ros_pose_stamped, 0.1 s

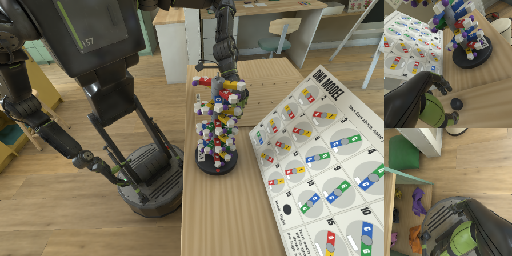R 120 -144 545, 10 87 -48, 43 -47 -77, 96, tips 15 -12 123, 21 106 124, 4 106 125, -13 107 122, -28 104 102. L 421 248 855, 1 1 -100, -90 43 0, 44, tips 15 -17 124, 24 -76 125, 6 -76 125, -10 -40 66, -21 -39 59. Base. Camera 713 -194 1307, -54 45 -71, 69 71 -8
right_pose: {position: {x: 0.1204, y: -0.1436, z: 0.5454}, orientation: {x: -0.844, y: -0.165, z: -0.155, w: 0.486}}
right_gripper: {position: 0.0960}
right_thumb: {thumb_x: 0.0150, thumb_y: -0.0121, thumb_z: 0.1231}
right_index: {index_x: 0.0211, index_y: 0.1057, index_z: 0.1242}
right_middle: {middle_x: 0.0040, middle_y: 0.1063, middle_z: 0.1253}
right_ring: {ring_x: -0.0125, ring_y: 0.1067, ring_z: 0.1216}
right_little: {little_x: -0.0281, little_y: 0.1044, little_z: 0.1022}
left_pose: {position: {x: 0.4205, y: 0.2477, z: 0.8546}, orientation: {x: -0.535, y: 0.845, z: 0.001, w: 0.005}}
left_gripper: {position: 0.0440}
left_thumb: {thumb_x: 0.0151, thumb_y: -0.0173, thumb_z: 0.1244}
left_index: {index_x: 0.0238, index_y: -0.0763, index_z: 0.1250}
left_middle: {middle_x: 0.0061, middle_y: -0.0762, middle_z: 0.1251}
left_ring: {ring_x: -0.0101, ring_y: -0.0400, ring_z: 0.0659}
left_little: {little_x: -0.0211, little_y: -0.0395, little_z: 0.0593}
base: {forward: 0.0000, left: 0.0000, turn_left: 0.000}

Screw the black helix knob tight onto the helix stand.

right_pose: {position: {x: 0.1203, y: -0.1434, z: 0.5454}, orientation: {x: -0.844, y: -0.165, z: -0.155, w: 0.486}}
left_pose: {position: {x: 0.4205, y: 0.2494, z: 0.8378}, orientation: {x: -0.535, y: 0.845, z: 0.001, w: 0.005}}
left_gripper: {position: 0.0435}
left_thumb: {thumb_x: 0.0153, thumb_y: -0.0175, thumb_z: 0.1244}
left_middle: {middle_x: 0.0060, middle_y: -0.0763, middle_z: 0.1250}
left_ring: {ring_x: -0.0101, ring_y: -0.0402, ring_z: 0.0656}
left_little: {little_x: -0.0214, little_y: -0.0395, little_z: 0.0586}
base: {forward: 0.0001, left: -0.0001, turn_left: 0.000}
